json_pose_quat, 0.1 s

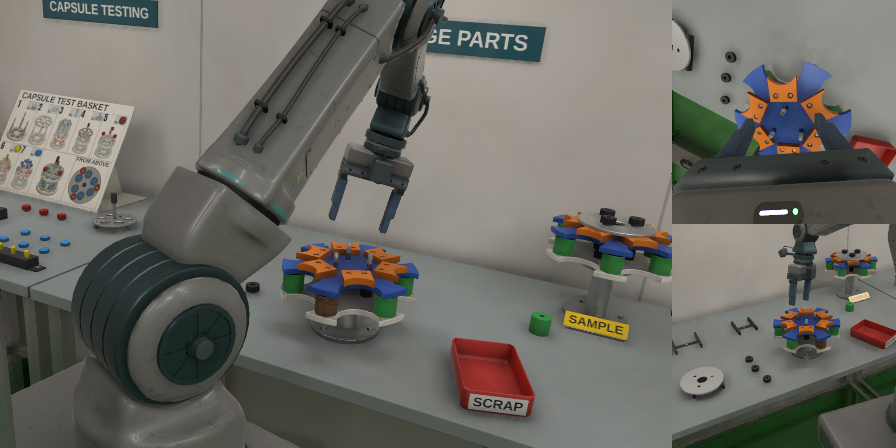R 598 104 189, -13 17 -98, 60 -77 -21, 82. Base. Camera -242 -330 476, 83 47 -30, 52 -85 8
{"arm": {"position": [0.598, 0.104, 0.189], "rotation": [0.104, -0.940, -0.324, 0.031], "gripper": 0.082}, "base": [0.000, 0.000, 0.000]}

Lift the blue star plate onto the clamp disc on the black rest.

{"arm": {"position": [0.609, 0.049, 0.178], "rotation": [0.120, -0.938, -0.323, 0.037]}}
